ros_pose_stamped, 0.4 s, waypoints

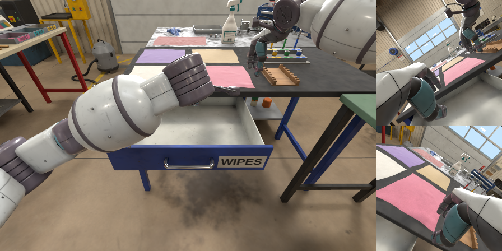R 965 -272 954, 1 1 -100, 100 0 1, 52, tips 21 22 153, 30 94 155, 6 94 155. L 790 -24 939, 47 -1 -88, -88 0 -47, 52, tips 21 -22 153, 30 -94 155, 6 -95 154. Base. Head 0 40. Camera 263 0 1236, 77 0 -64, 0 -100 0
right_pose: {position: {x: 0.9649, y: -0.2718, z: 0.9540}, orientation: {x: -0.708, y: -0.706, z: -0.006, w: 0.000}}
right_gripper: {position: 0.0523}
right_thumb: {thumb_x: 0.0210, thumb_y: 0.0216, thumb_z: 0.1529}
right_index: {index_x: 0.0301, index_y: 0.0942, index_z: 0.1546}
right_middle: {middle_x: 0.0058, middle_y: 0.0945, middle_z: 0.1546}
left_pose: {position: {x: 0.7902, y: -0.0240, z: 0.9394}, orientation: {x: -0.684, y: 0.688, z: -0.171, w: 0.169}}
left_gripper: {position: 0.0518}
left_thumb: {thumb_x: 0.0210, thumb_y: -0.0224, thumb_z: 0.1530}
left_index: {index_x: 0.0296, index_y: -0.0944, index_z: 0.1546}
left_middle: {middle_x: 0.0061, middle_y: -0.0946, middle_z: 0.1543}
base: {forward: 0.0000, left: 0.0000, turn_left: 0.000}
head: {pan: 0.000, tilt: 0.699}

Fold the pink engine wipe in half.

right_pose: {position: {x: 1.0393, y: -0.2742, z: 0.9325}, orientation: {x: -0.709, y: -0.705, z: -0.008, w: -0.002}}
right_thumb: {thumb_x: 0.0211, thumb_y: 0.0222, thumb_z: 0.1529}
right_index: {index_x: 0.0301, index_y: 0.0938, index_z: 0.1546}
right_middle: {middle_x: 0.0058, middle_y: 0.0941, middle_z: 0.1545}
left_pose: {position: {x: 0.9545, y: -0.0443, z: 0.9316}, orientation: {x: -0.700, y: 0.705, z: -0.082, w: 0.078}}
left_thumb: {thumb_x: 0.0212, thumb_y: -0.0221, thumb_z: 0.1531}
left_index: {index_x: 0.0295, index_y: -0.0939, index_z: 0.1546}
left_middle: {middle_x: 0.0062, middle_y: -0.0941, middle_z: 0.1542}
base: {forward: 0.0001, left: -0.0001, turn_left: 0.000}
head: {pan: -0.002, tilt: 0.699}
